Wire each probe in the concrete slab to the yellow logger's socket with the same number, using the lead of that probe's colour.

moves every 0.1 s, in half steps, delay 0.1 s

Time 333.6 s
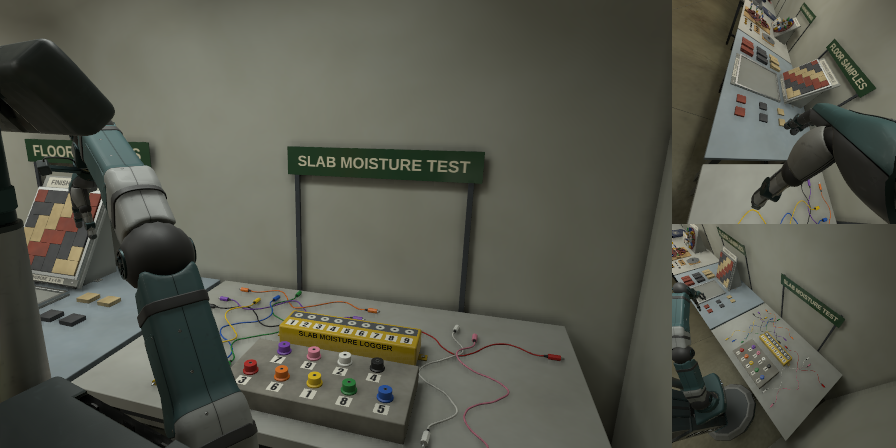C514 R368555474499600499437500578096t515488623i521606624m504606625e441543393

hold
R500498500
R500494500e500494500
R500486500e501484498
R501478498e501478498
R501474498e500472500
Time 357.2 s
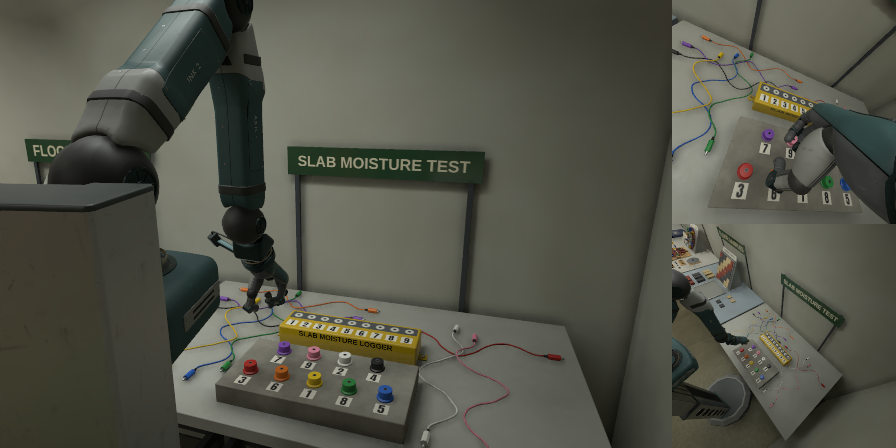C514 R461598463477597497559516579016t517525606i517569607m506543575e457454432

R428530507506440477500
R428532507509442476500
R428532507509442476500
R427532506510442475500
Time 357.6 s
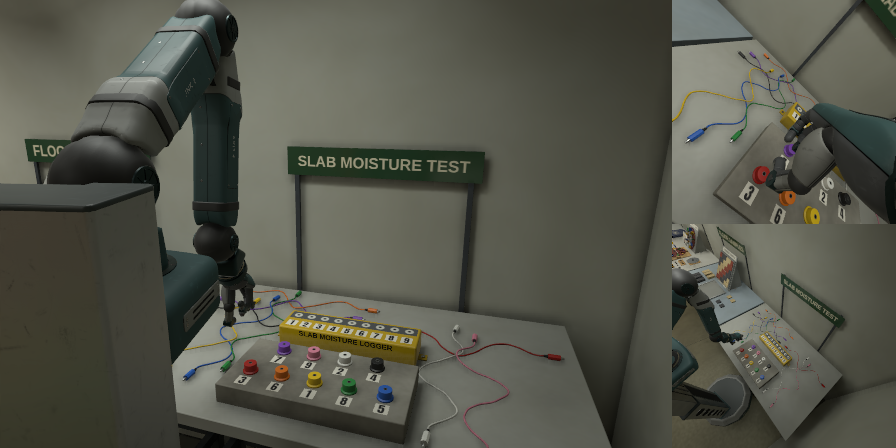C514 R447605464498600496520504598016t517525606i517569607m506543575e449462442

R427532506510442475500
R428532504513442474500
R429534503513444474500
R429534503513444474500
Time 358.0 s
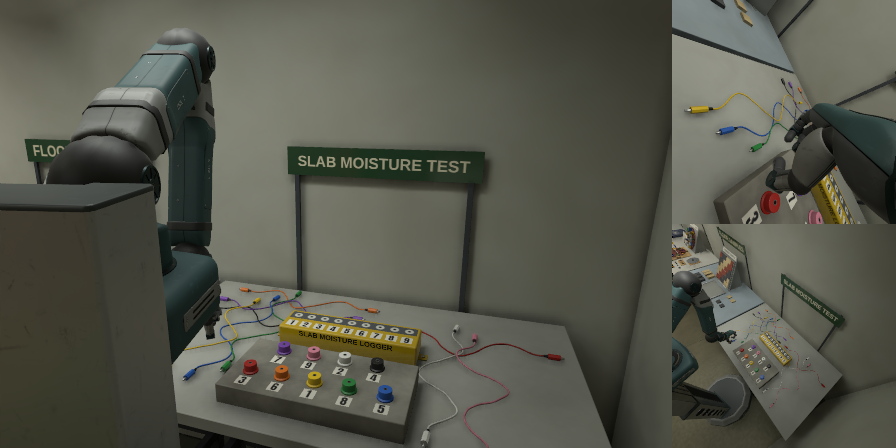C514 R433612466517598508477496597016t517525606i517569607m506544575e436472450

R429536503515444474500
R428536502518444474500
R428538502520446475500
R430540501521448473500
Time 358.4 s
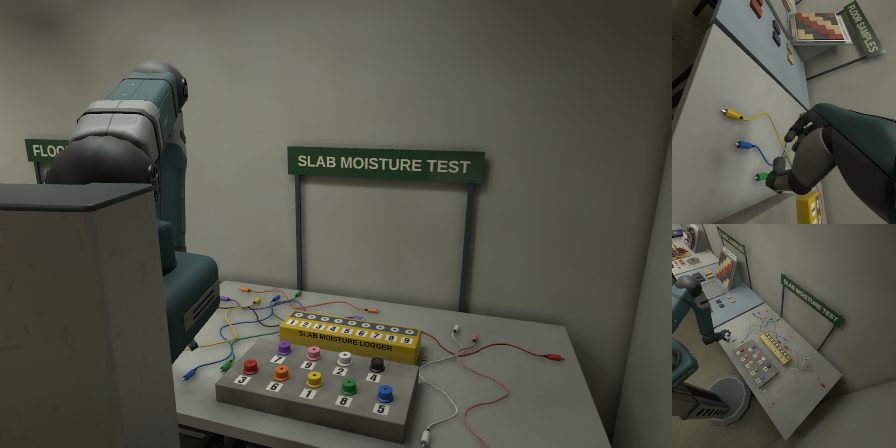C514 R419619467529591529438495579016t517525606i517569607m506544575e422485455

R434540499523450474500
R440538499523456477500
R448536498522462479500
R463534499518470484500
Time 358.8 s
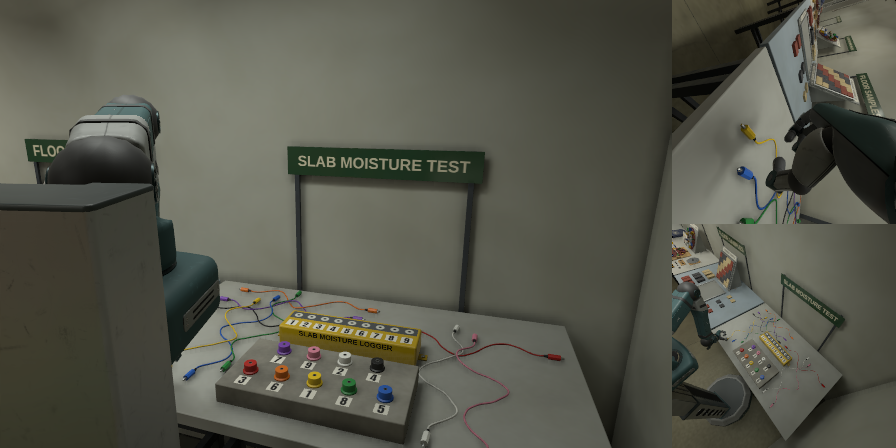C514 R405628468530577557413498549016t517525606i517569607m506544575e405502455

R476530499516480490500
R487518497509490495500
R494506498
hold
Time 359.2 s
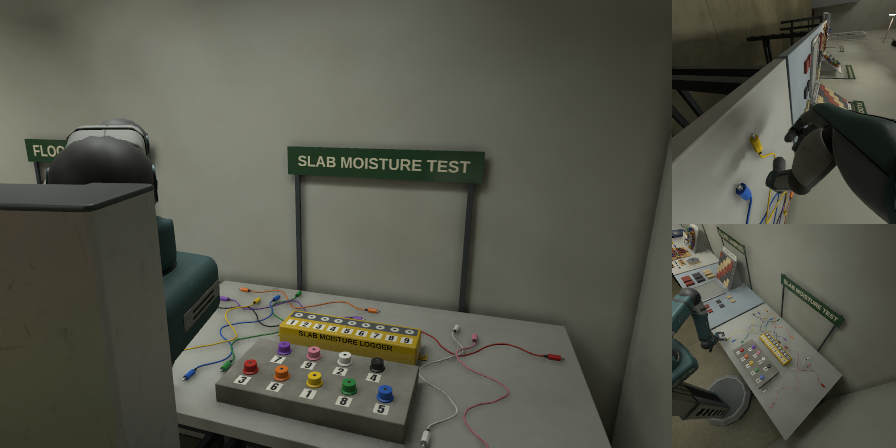C514 R401632468528571565408500540016t517525606i517569607m506544575e402509455

R500500500500500500500
R500504500
R503518500
R504534498
R504538498
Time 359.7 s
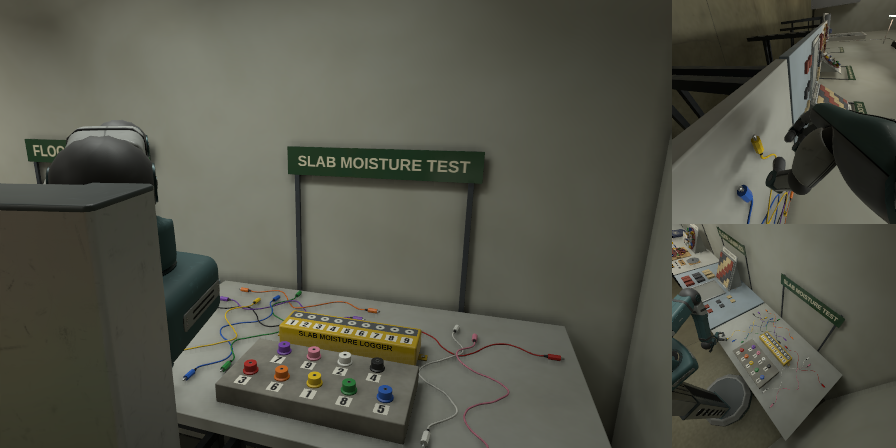C514 R402634468528571565408500540016t517525606i517569607m506544575e402511455

R501534498
R500526500
R500518500t501505500i500495500
R501510498
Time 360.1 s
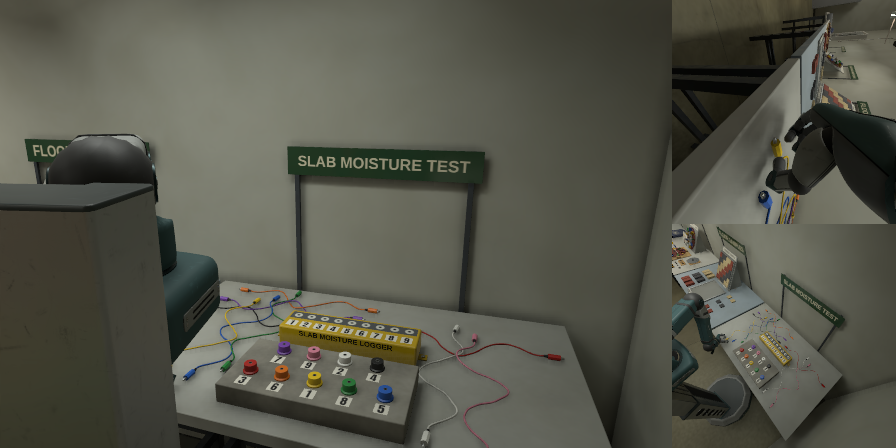C514 R402642468529570565408500540016t517525606i517569607m506544575e402520455

hold
Ri500495500
Ri500495500
Rt500501500
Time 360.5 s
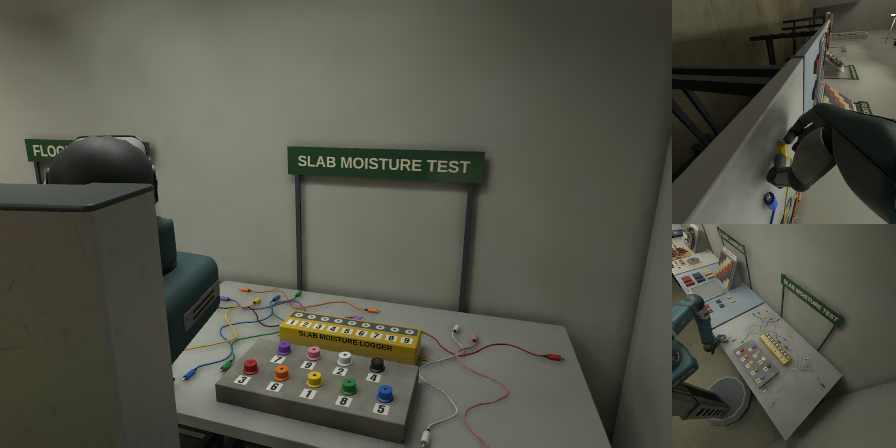C514 R402642468529571565408500540008t518530606i518563608m506543575e402520455

Rt500502500i501495500
Rt500503500i501495500
Rt500504500i501495500
Rt500504500i500495500
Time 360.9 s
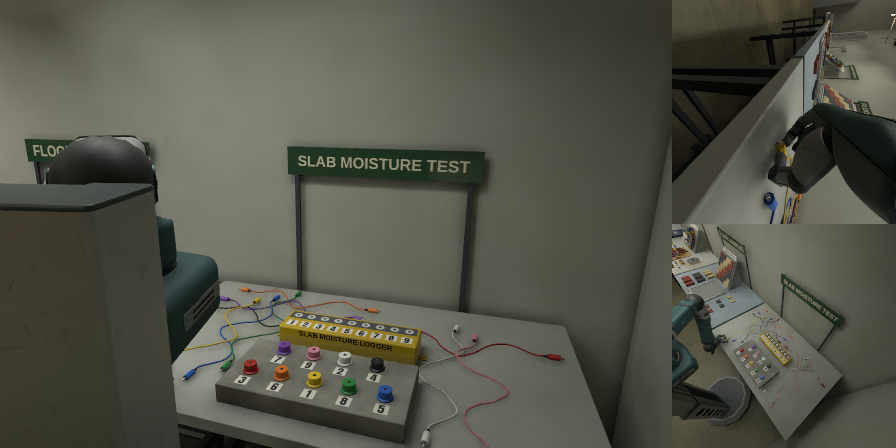C514 R402642468529571565408500540004t517532606i519559608m506543575e402520455

Rt500500499i500499499m500500499
Rt500501498i500497497m500500497
R500500500496502502500
R500500503484512508500t501503499i501496499m500500497
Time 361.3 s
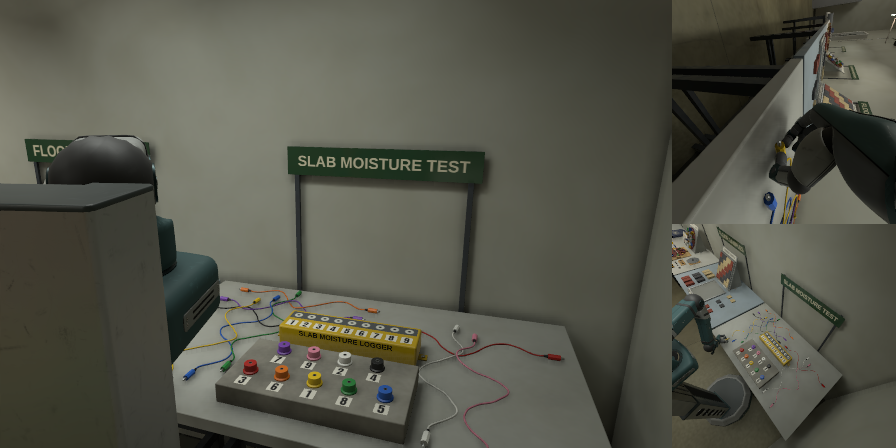C514 R402642468529571565408500540003t517532606i518557608m506543574e402520455

R502498504472522516500m500500497
R502498504464532523500m500500497
R502498504462538526500m500500497
R502498504463544527500i500496498m500500497
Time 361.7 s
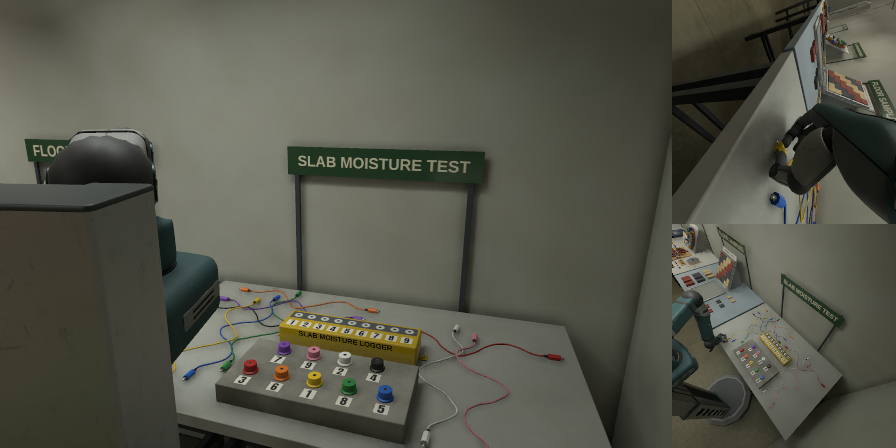C514 R402643468529584547416499554002t518533606i519557609m506544570e403512456

R503498502468546528500
R503498502474548530500
R502500501478550531500t500502499i501497498
R502500501480550532500
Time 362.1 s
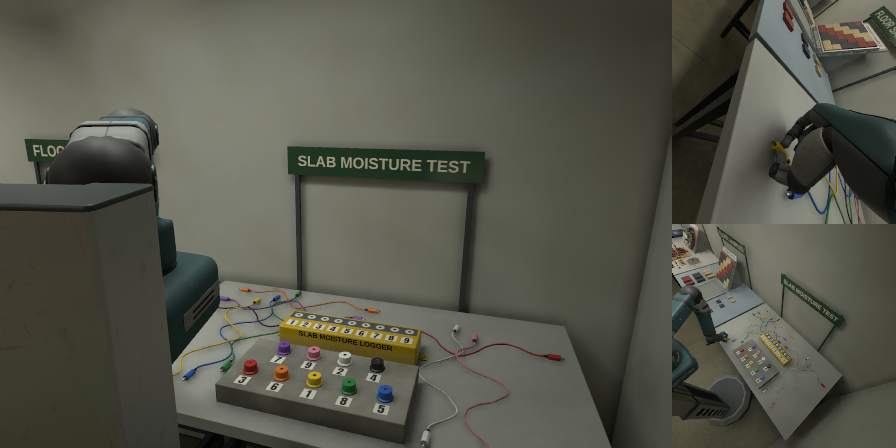C514 R402643467519597516438499579002t518533607i518557609m506544567e406505456

R504500501483550532500m500500501
R504500501487550533500
R506502499491550534500
R504502498494552536500
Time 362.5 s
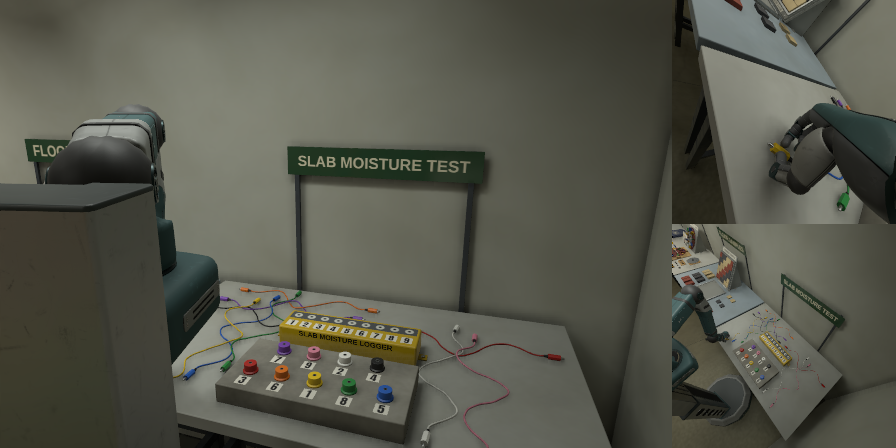C514 R402643467495600499476500597002t518533607i519557608m506544568e410504457

R504502498498550539500
R504504498502548540500
R504504498506546541500
R504506495509544543500
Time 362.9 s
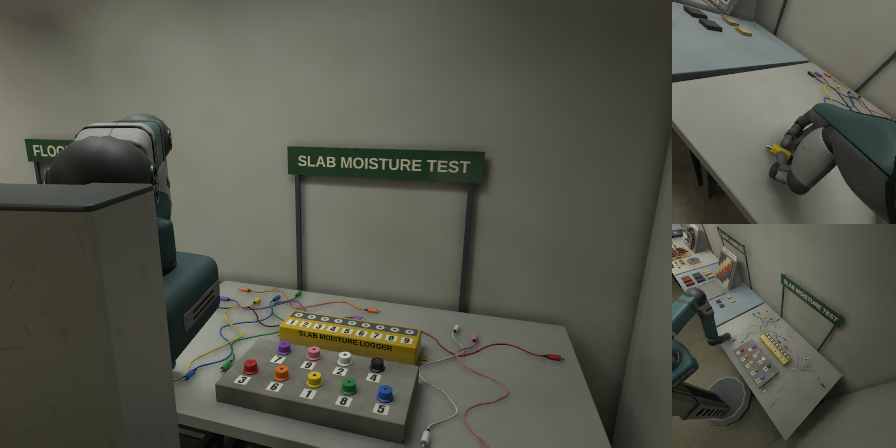C514 R401643467471596503509500600003t518533607i519557608m506544568e411508458

R504506495513542545500
R502506497517536546500t500503498i500496498m500500499
R502506497519532543500
R502504497519524540500
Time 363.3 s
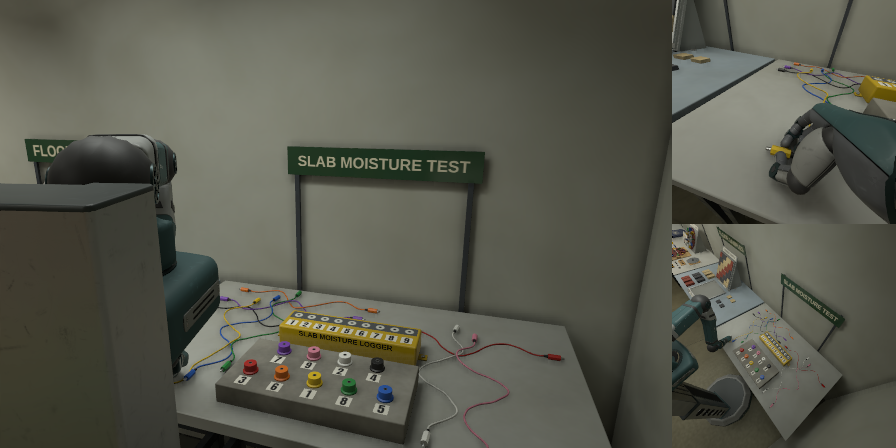C514 R401643467445580523539500592003t518533607i519558608m506544568e412521459

R501504498520518533500
R500502500512510520500
hold
R500500500502500501500t500502499
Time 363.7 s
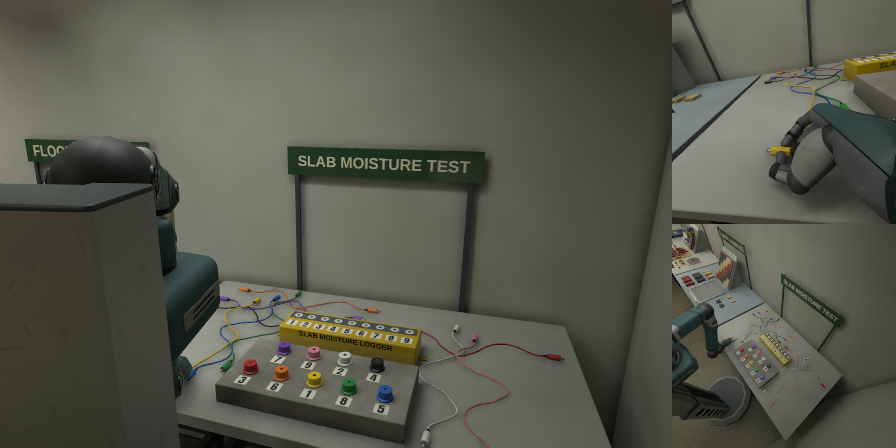C514 R401643467432562540551500586002t518533606i518558608m506544567e413533457

Ri501496499
Rm500500501
Rt500503498i501496498
Rt500507497i501492496
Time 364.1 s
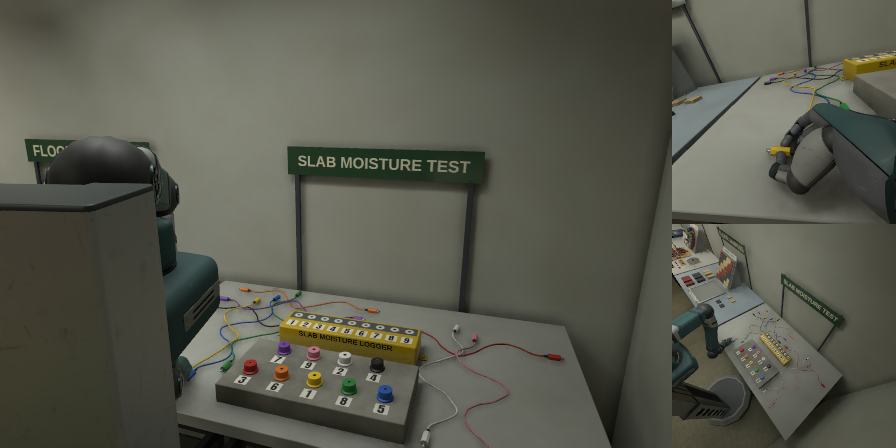C514 R401643467432561541551500586002t518533607i519557609m506544567e413533457

Rt501512494i502488493m500501499
Rt501513493i503487492m500501498
Rm500500497
R500498500m500500497
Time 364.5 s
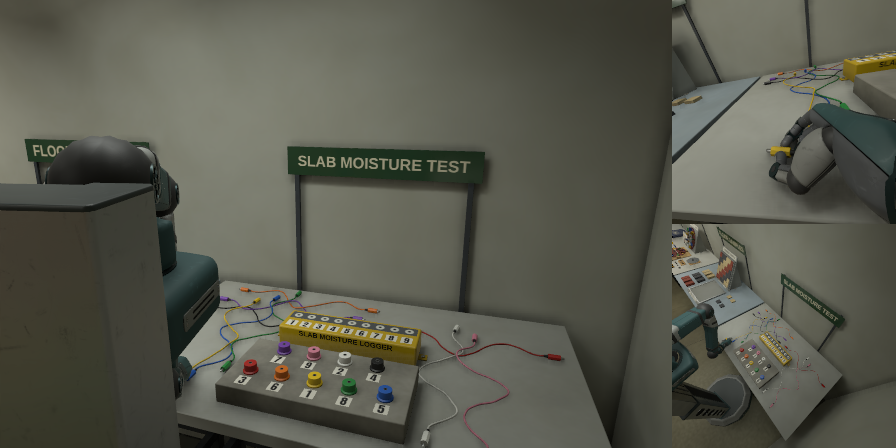C514 R401643467432561541551500586002t518533607i518557609m506544567e413533457

R502490501
R502460501m500501498
R502428501
R502402504500502500500
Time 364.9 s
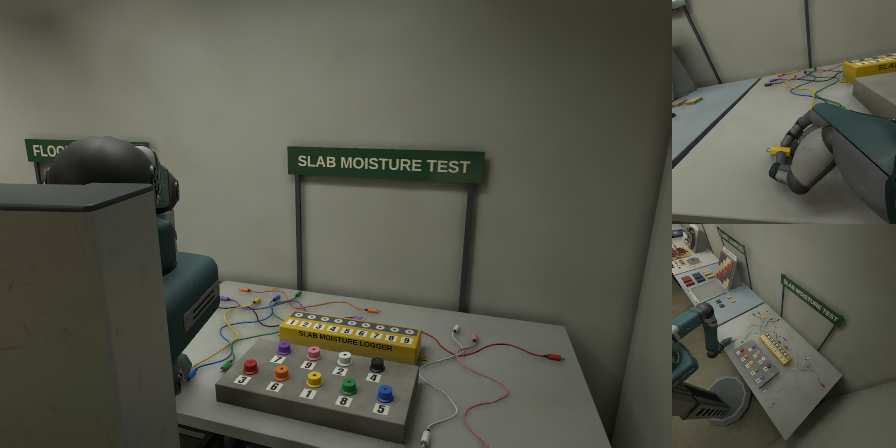C514 R401639467432561541552500586003t518533607i518557609m506544564e413530457

R504386511499502502500t501516491i503484490
R504380518491502498500t502518489i504482488
R506380522481504495500t502521487i504480486
R507386526468504493500t503523485i505478483
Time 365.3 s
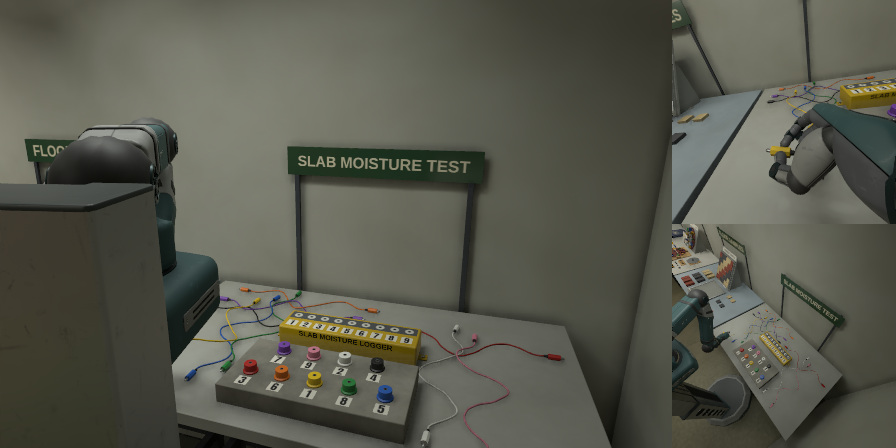C514 R402613470434564539553503585003t518533607i519557609m506545563e415494457

R507394526459504491500t503526482i505476480
R508392529459504491500
R509384530463504492500i506476480
R511378531477504494500
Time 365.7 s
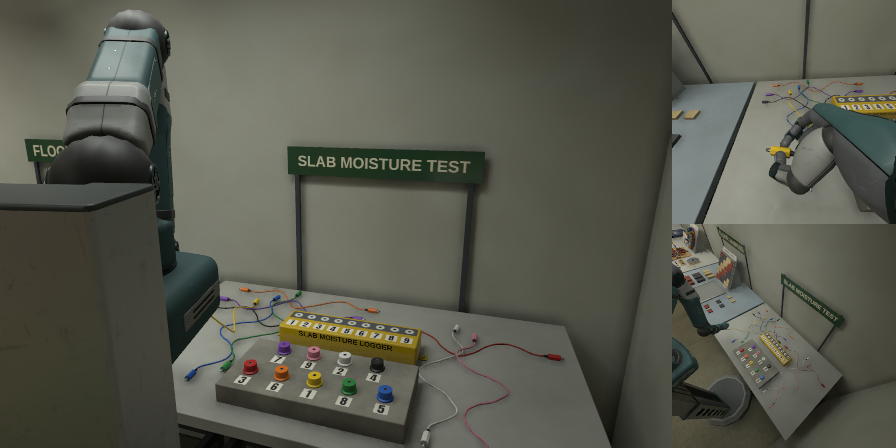C514 R403593475439575524556521580003t518533607i519557609m506545563e420462441

R511376531491504498500
R511378531503504500500
R510380533512504501500t502524483i505478483m500500499
R509380530518504504500t502521486i504481486m500501498
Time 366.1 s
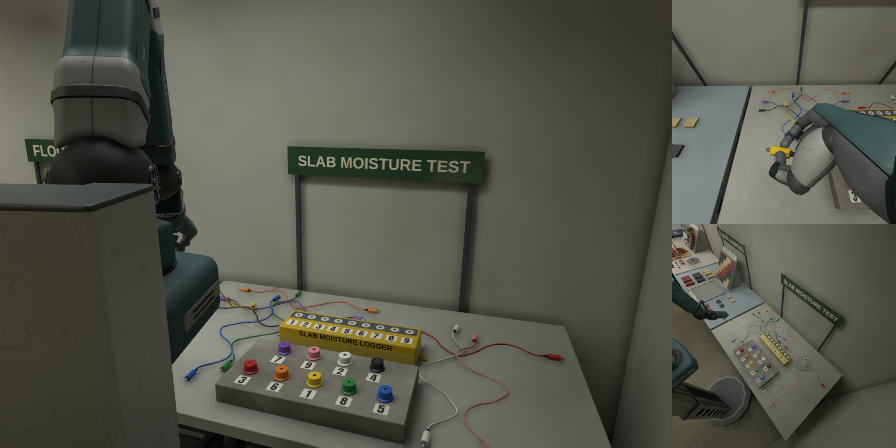C514 R406567481441578519559527576002t518534607i518557609m506545563e428439413

R509380527520502503500t501517490i503484490
R504380524525502504500t501516490i503485490
R501380521528500504500t502518488i504482488
R491390521530498503500t502521486i504480485m500499501
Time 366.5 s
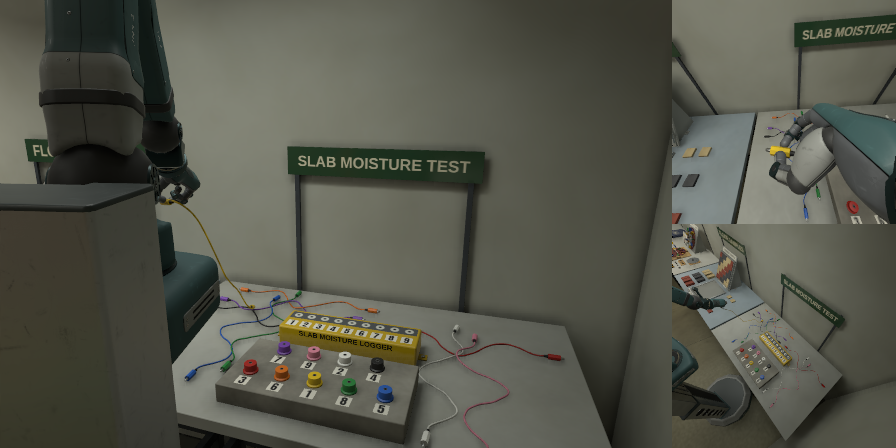C514 R407541487439573531560517578003t518534607i519557609m506546561e433431391

R482400526532494502500t503523484i505478483
R464422543528486494500t503525483i506476481
R445446561518478484500t503525482
R434472575510474477500t502522486i505479484
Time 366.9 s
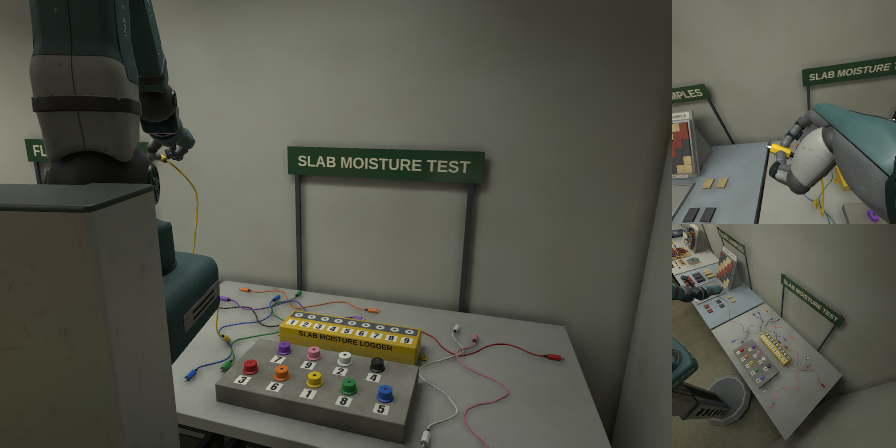C514 R402518495438566543554497584002t518534607i518557609m506545562e434430383

R432490577505474474500t502518489i504482488
R454500553504482482500t502521487i505480485
R481502521t502523484i505478483
R497500500
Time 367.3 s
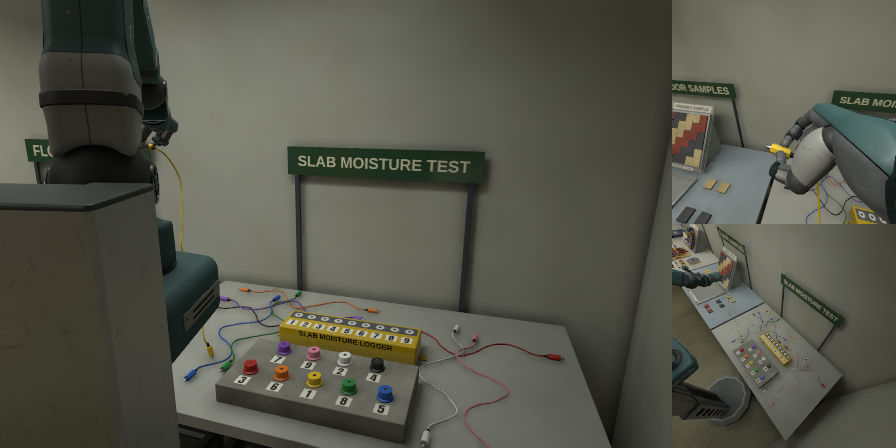C514 R391516508442573536540487591002t518534607i518557609m506545562e431432393

Rt502520487i505481486
Rt501516490i503484489m500501499
Rt501513492i503487491
hold
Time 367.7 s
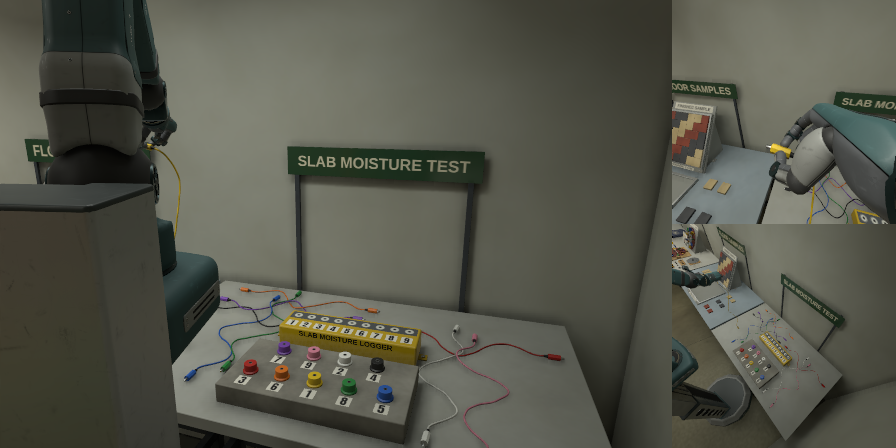C514 R390516508442573536540486591002t518534607i518557609m506545562e431432393

R502500501m500500501
hold
hold
hold
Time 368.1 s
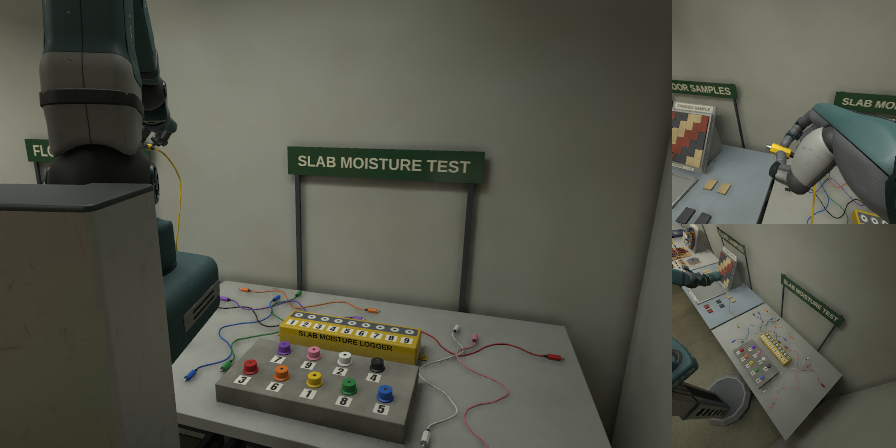C514 R390516508442573536540486591003t518534607i518557609m506546562e431432393

R501500498
hold
R499504504501496493500
R496514518504490482500
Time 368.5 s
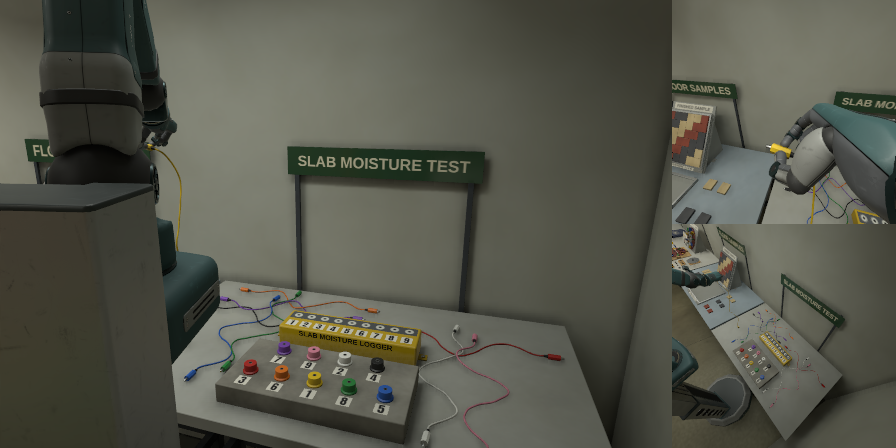C514 R391516508442573536539486591003t518534607i518557609m506546562e430432394

R507526521504486472500
R536540506506486467500
R565552482506490464500
R584558467504492462500t501515491i504485489
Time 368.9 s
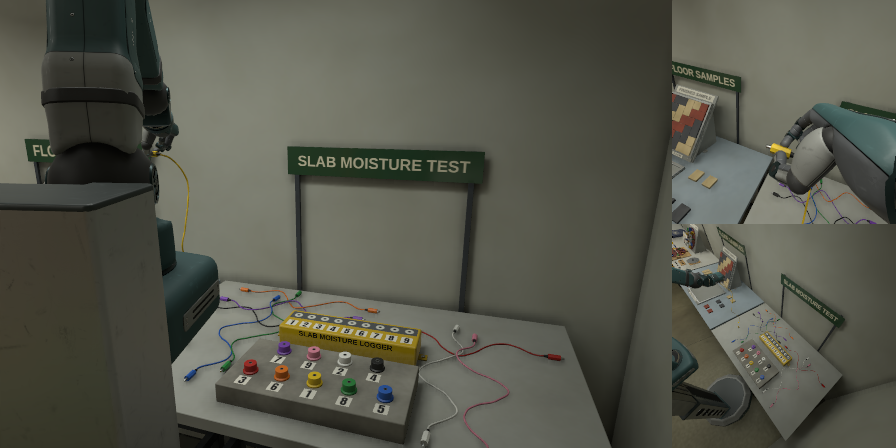C514 R394522511453582534528477593003t518534607i518557609m506546562e430433398

R591560462504494462500t501518489i504482487
R594560462502494461500t502520487i505480485
R594562462500494462500t502523485i505478482
R595562460500494462500t503525483i506476480
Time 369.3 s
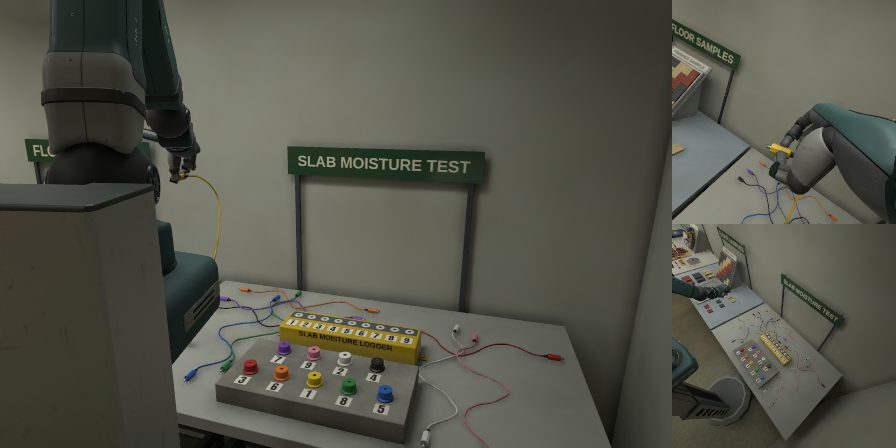C514 R413535503475590535515468594003t518534607i518557609m506546562e432433398

R595562463498494460500t503526482i506475479
R596562468496494459500
R596564481495494461500
R594568500494494459500
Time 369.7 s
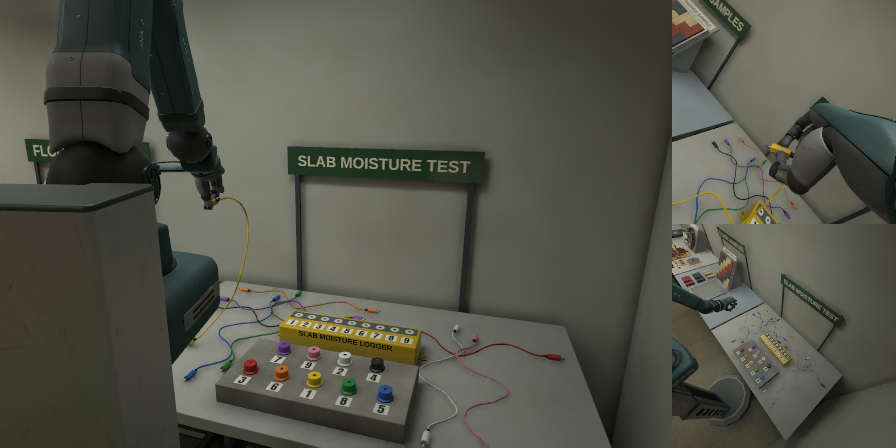C514 R433548496501594534501466594003t518534607i519557609m506546562e436434403

R591570523492490461500
R584570548491488463500
R579568564492488465500
R574566574493486467500
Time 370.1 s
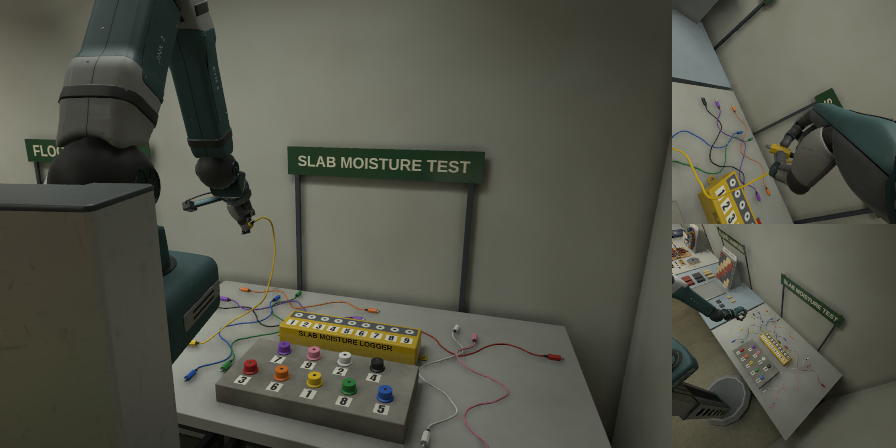C514 R453563500526592530486473595003t518534607i519557609m506546562e441442420

R570566576492486468500
R566570575492486471500
R561578568493488474500
R550590559493488477500
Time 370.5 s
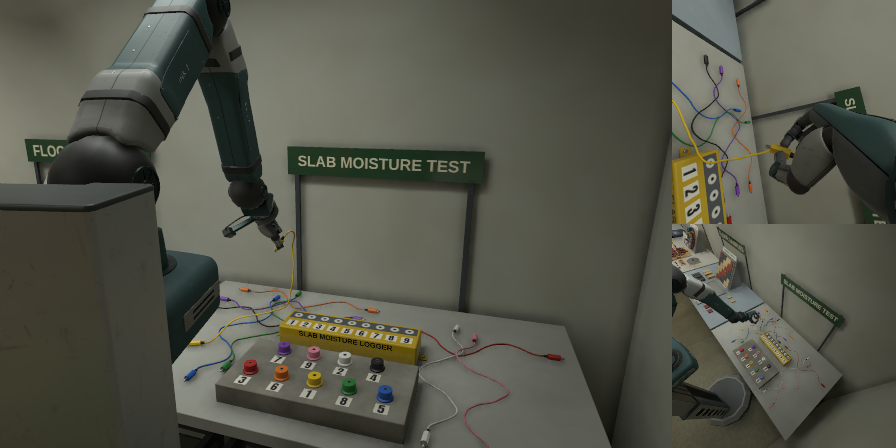C514 R468578516544586528471484594003t518534607i519557609m506546562e448456437

R537602544493488479500
R520614526497490485500
R507614513
R501604506500498497500
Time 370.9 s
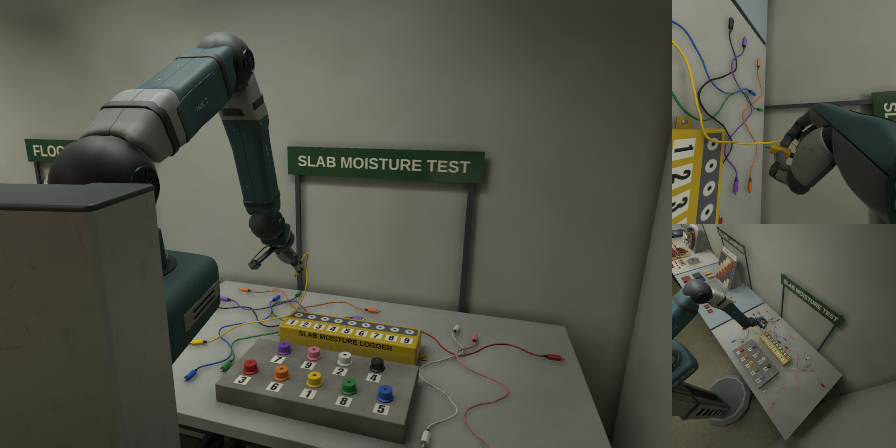C514 R477600525554580528462494592003t518534607i519557609m506546562e454477450

R497590500
R497572500
R497550500
R497522500t502524484i505478482
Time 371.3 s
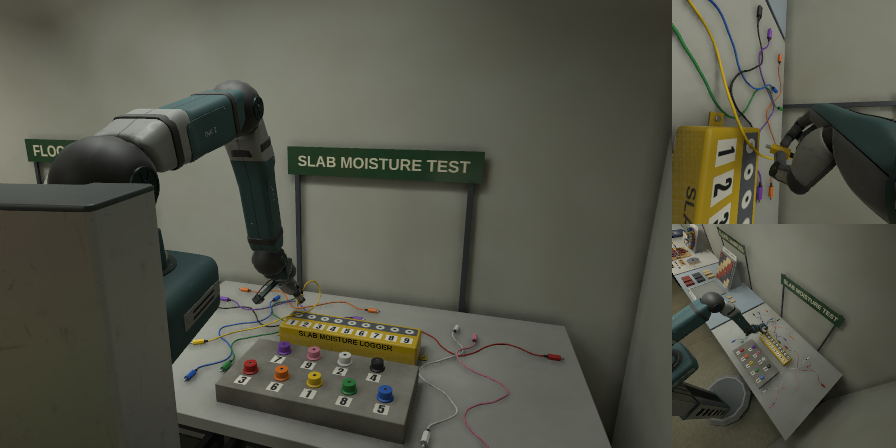C514 R478621526555579528461495592003t518534607i519557609m506546562e456496457

Rt501520487i504481485m500500499
Rt501516490i503484489m500500498
Rt501513492i503487491m500500499
hold
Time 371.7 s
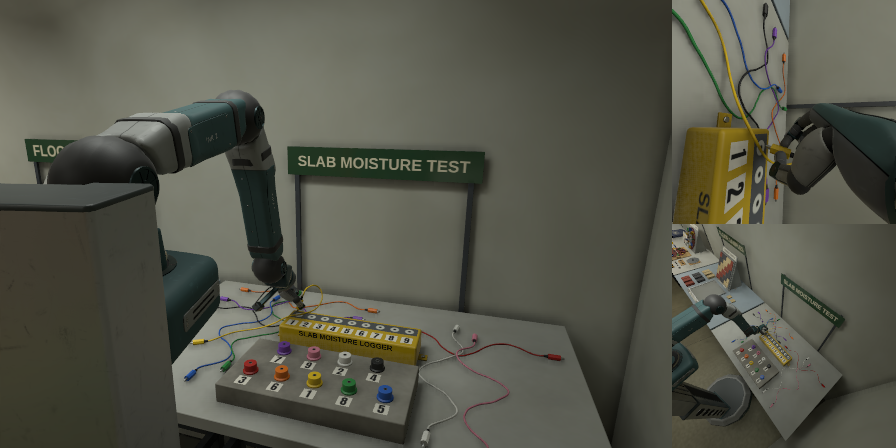C514 R477622526555579528461494592003t518534607i519557609m506546561e456497457

hold
hold
Rm500499501
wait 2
R498500499506494489500
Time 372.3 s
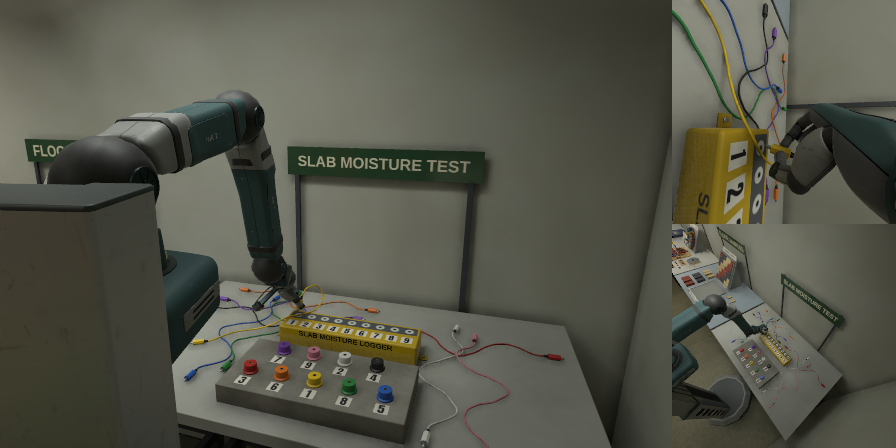C514 R477622526554579528461495592002t518534607i518557609m506545562e456497457

R498502496512486479500
R497504495513484474500
R495504496513486474500
R497504498513486474500
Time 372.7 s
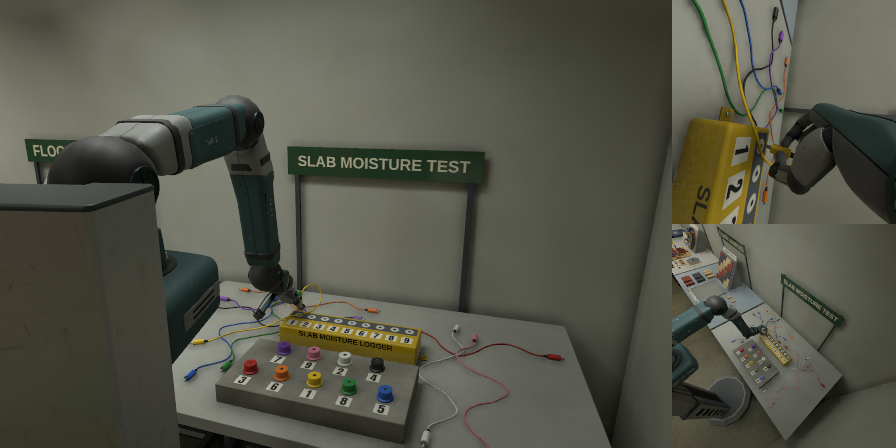C514 R477622526562568539452494587002t518534607i518557609m506545562e455501458

R497504498513488474500
R498502499508492483500
R500500500
hold
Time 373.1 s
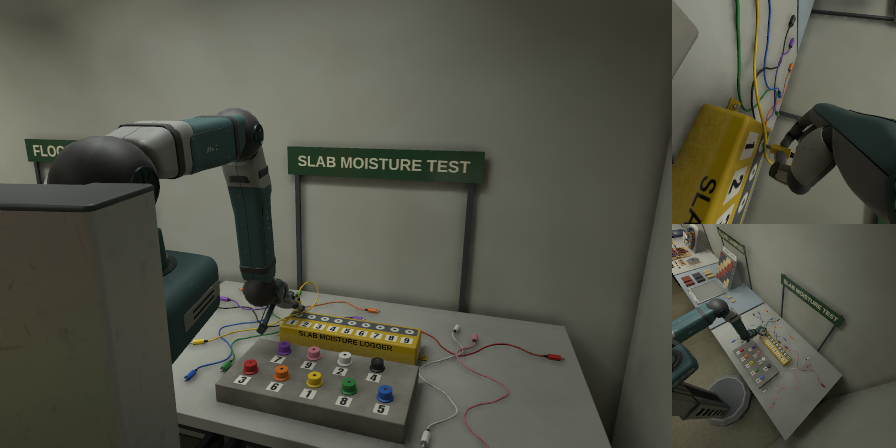C514 R477623526568555548445496583002t518534607i518557609m506545562e455505459

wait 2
R500502500
R500506500
R500508500
R500508500
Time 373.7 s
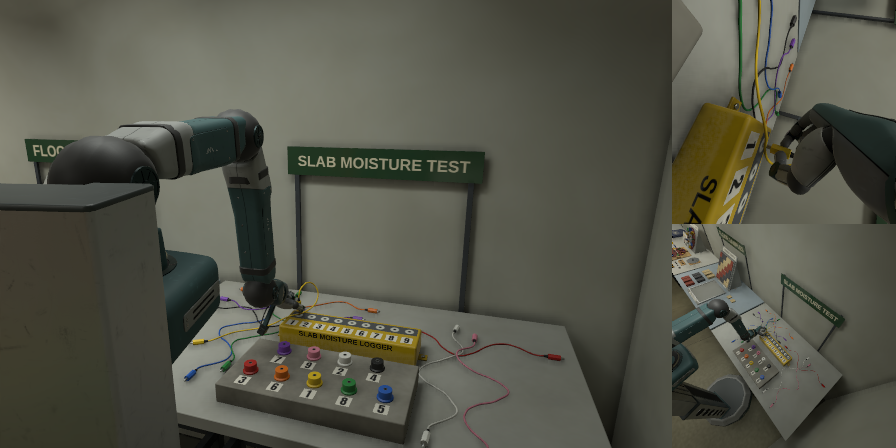C514 R477623526568555548445496583002t518534607i518557609m506545562e455506459

R500508500
R500508500
R500508500
R500508500t501515491i504484489m500500501
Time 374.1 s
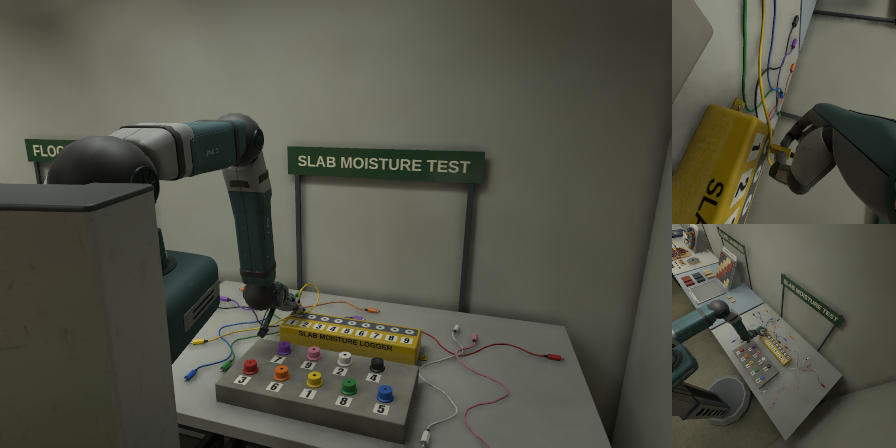C514 R477625526568555548445496583002t518534607i518557609m506545562e455507459

Rt501518490i504482487
Rt502520488i505480485
Rt502523486i505478483
R501504498499500502500t503526482i506475479
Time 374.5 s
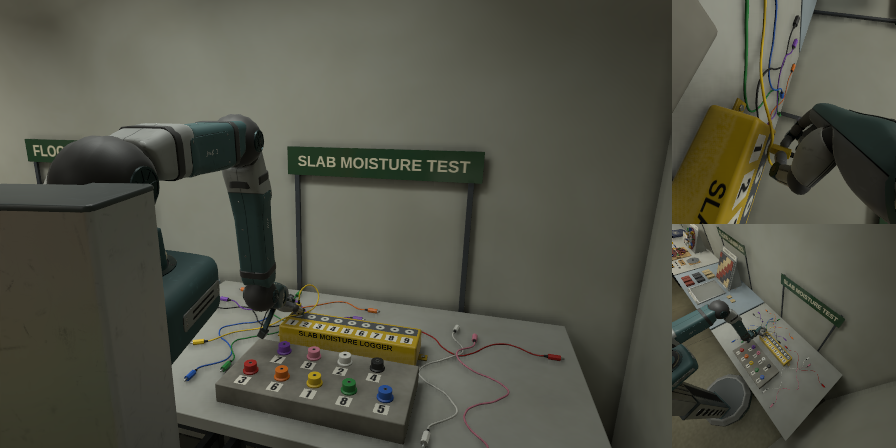C514 R477625526568555548445496583002t518534607i518557609m506545563e455508459

R501504498495504506500
R500504500492506514500
R500506500489508517500
R501506498490508515500
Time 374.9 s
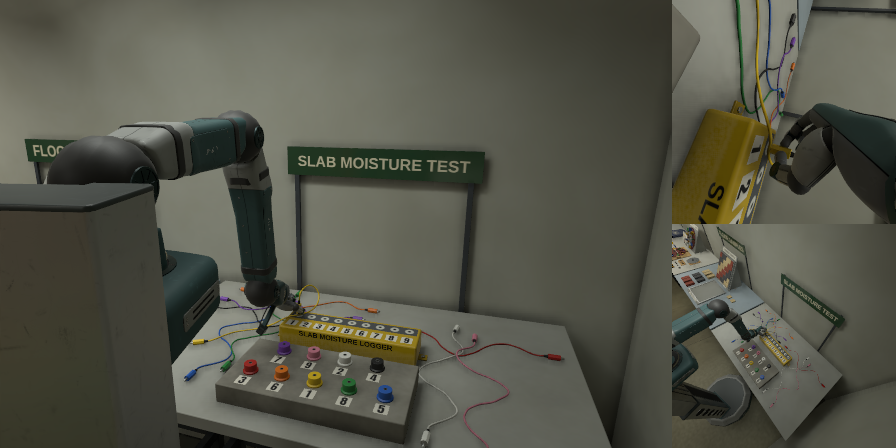C514 R477625526566561544447495585002t518534607i518557609m506545563e455506459

R501510498
R500514497498502503500
R499516494
R499518494
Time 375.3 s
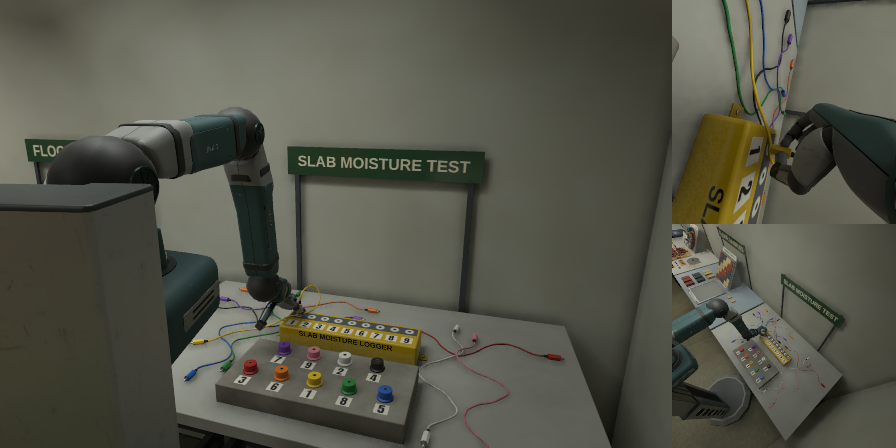C514 R477626526563566540450495587002t517534607i518557609m506545563e455504459

R499518494
hold
hold
hold
